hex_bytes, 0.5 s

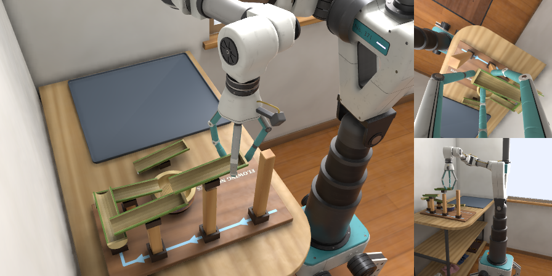R 59 667 584, -1 100 0, -93 -1 -37, 45, tips 0 -28 199, 25 14 200, -26 14 200. Base. Camera 1726, 0 71 70, 100 0 0

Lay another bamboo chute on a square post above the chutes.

7FE7FD8B07DD7FE800D44800800800800800800800800800800800800
